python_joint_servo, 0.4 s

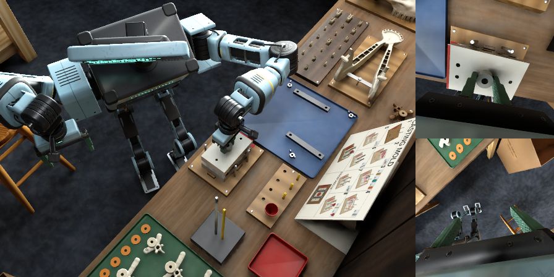R joints 30 131 36 109 138 -98 38, 381 -322 279, 0 0 -100, 0 -100 0, 110. L joints 143 36 -91 106 107 -96 94, 483 146 113, -1 0 -100, 40 -92 -1, 34. Torso joints 280. Base. Camera 1021 -187 1201, -47 22 -85, 45 89 -1
right.servo_j([0.521, 2.289, 0.620, 1.903, 2.410, -1.702, 0.659])
right.gripper.move(0.110)
left.servo_j([2.497, 0.631, -1.587, 1.857, 1.872, -1.668, 1.649])
left.gripper.move(0.034)
torso.move(0.280)
base.move(0.000, 0.000, 0.000)

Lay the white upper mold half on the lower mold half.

right.servo_j([0.522, 2.288, 0.620, 1.904, 2.410, -1.702, 0.659])
left.servo_j([2.485, 0.632, -1.592, 1.865, 1.859, -1.657, 1.657])
left.gripper.move(0.000)
